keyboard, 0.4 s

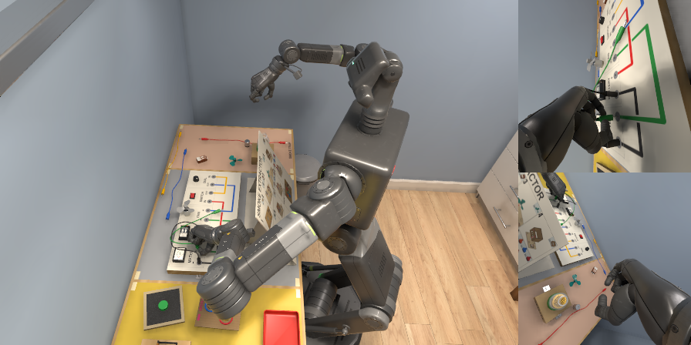R 36 809 1222, -7 99 15, -88 1 -48, 9, tips 18 29 107, 18 64 108, 7 43 74, -10 41 66, -21 39 60. L -180 1073 693, -49 84 -25, 53 6 -84, 2, tips 17 -34 106, 18 -56 108, 6 -45 64, -10 -42 57, -22 -41 52. Base. Camera 1118, 2 70 71, 100 -4 0

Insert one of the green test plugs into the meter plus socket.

R> x1 L> d7 w1 k1 x2 thumb 0 -3 -1 index 1 3 -2 middle 0 0 -1 little 0 -1 0
